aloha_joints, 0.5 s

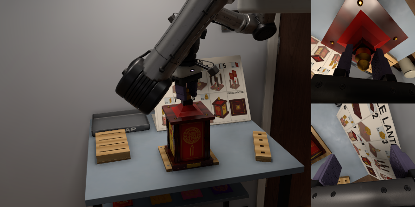R joints 11 44 -33 138 -151 102 32, 364 -240 337, 34 -3 -94, 32 -94 14, 94. L joints 34 25 -81 123 38 -101 66, 267 40 244, 0 0 -100, 39 92 0, 38. Torso joints 589. Base. Camera -89 939 593, 43 -82 -36, -89 -44 -6
[0.593, 0.432, -1.420, 2.153, 0.663, -1.769, 1.148, 0.40, 0.185, 0.769, -0.572, 2.406, -2.638, 1.778, 0.553, 1.00, 0.589, 0.000, 0.000, 0.000]

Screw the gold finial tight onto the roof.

[0.345, 0.366, -1.165, 2.154, 0.480, -1.914, 1.947, 0.40, 0.185, 0.768, -0.572, 2.406, -2.638, 1.778, 0.553, 1.00, 0.589, 0.000, 0.000, 0.000]
